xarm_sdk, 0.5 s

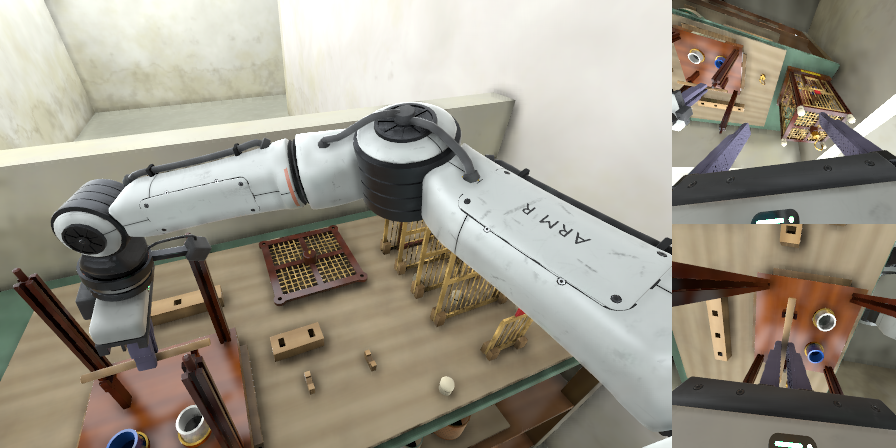R 498 111 151, 8 17 -98, -99 8 -7, 11. L 341 383 430, 47 18 -87, -35 94 0, 128. Base. Head -25 37. Camera 149 -37 589, 72 -34 -60, -42 -91 0
right.set_servo_cartesian([498.4, 110.6, 151.2, -175.8, 9.9, -93.8])
right.set_gripper_position(70)
left.set_servo_cartesian([340.9, 382.7, 429.9, 179.9, 30.1, -159.7])
left.set_gripper_position(850)
base.move(0.0, 0.0, 0.0)
head.move(-24.9, 37.0)

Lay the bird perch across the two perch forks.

right.set_servo_cartesian([498.6, 110.8, 132.8, -176.1, 10.0, -93.5])
right.set_gripper_position(170)
left.set_servo_cartesian([340.7, 382.9, 429.9, 179.9, 30.1, -159.7])
